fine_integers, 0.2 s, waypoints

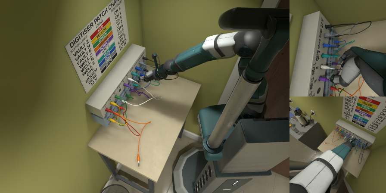R 320 494 1105, -4 91 -41, 56 -32 -77, 12, tips 18 28 106, 17 65 108, 7 44 75. Base. Camera -418 452 2004, 57 2 -82, -3 -100 -4
32013,49383,110529,-19191,-6116,-3380,1153,1761,2802,10631,1748,6541,10772,654,4369,7466,0,0,0

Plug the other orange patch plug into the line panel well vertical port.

32011,49389,110528,-19196,-6116,-3389,1151,1755,2805,10630,1742,6530,10774,650,4368,7455,1,4,0
